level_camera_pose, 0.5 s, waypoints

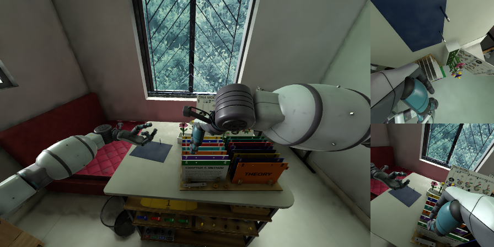R 30 334 356, -28 96 -6, 4 7 100, 0, tips 22 45 153, 24 72 155, 8 54 93. L -176 366 535, 82 -58 5, -57 -79 21, 6, tips 21 -39 153, 23 -78 155, 9 -54 93. Base. Head 0 32. Camera 573, 0 53 85, 100 0 0
R508583339472596494504507600000t500500500i500500500m500500500 L456591384582442505443421521006t500500500i500500500m500500500 B500500500 E500500

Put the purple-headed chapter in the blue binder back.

R523590348502600509530490595000m499500500 Lt500501501 E500501
